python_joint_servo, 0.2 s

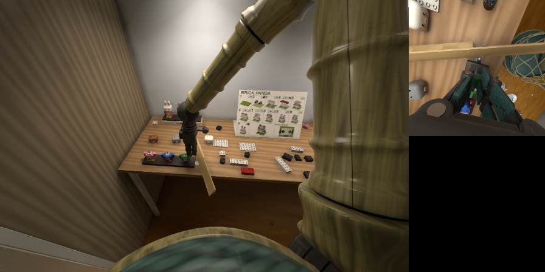R joints 144 13 26 122 -45 -37 -16, 603 -95 860, 0 0 -100, -94 35 0, 12. Torso joints 521. Base. Head -16 41. Camera 130 -24 1377, 72 -21 -66, -28 -96 0
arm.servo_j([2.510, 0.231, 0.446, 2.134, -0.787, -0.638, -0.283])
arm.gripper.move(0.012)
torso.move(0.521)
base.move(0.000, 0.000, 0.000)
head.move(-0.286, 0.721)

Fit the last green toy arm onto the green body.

arm.servo_j([2.497, 0.218, 0.435, 2.139, -0.797, -0.613, -0.274])
arm.gripper.move(0.000)
head.move(-0.283, 0.721)
